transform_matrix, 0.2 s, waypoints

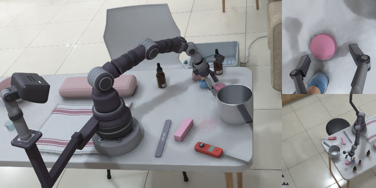R 240 346 22, 34 18 -92, 27 -96 -8, 68. Camera 712 -852 908, -46 69 -56, 88 44 -19
matrix: 0.899 0.273 0.341 0.240 0.223 -0.958 0.178 0.346 0.376 -0.084 -0.923 0.022; gripper: 0.068

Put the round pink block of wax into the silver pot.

matrix: 0.871 0.367 0.326 0.241 0.313 -0.927 0.206 0.349 0.378 -0.078 -0.923 0.053
